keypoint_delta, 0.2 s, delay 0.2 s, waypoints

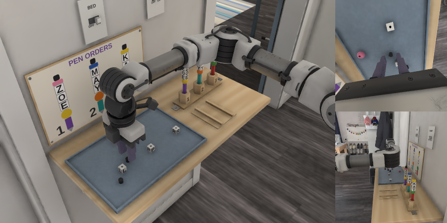R -112 631 572, 0 100 0, 72 0 -70, 29. Camera 670, 0 65 76, 100 1 0

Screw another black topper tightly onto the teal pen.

R500515501500500499500500499
